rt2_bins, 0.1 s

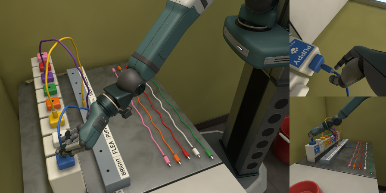R 769 418 221, 88 -12 -47, 14 99 0, 10, tips 15 29 124, 15 65 126, 6 42 73. Base. Camera 636 862 726, -13 -76 -64, -99 16 1

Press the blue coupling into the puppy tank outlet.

0 128 128 128 128 128 128 227 128 128 128 128 128 128 128 129 129 128 128 128
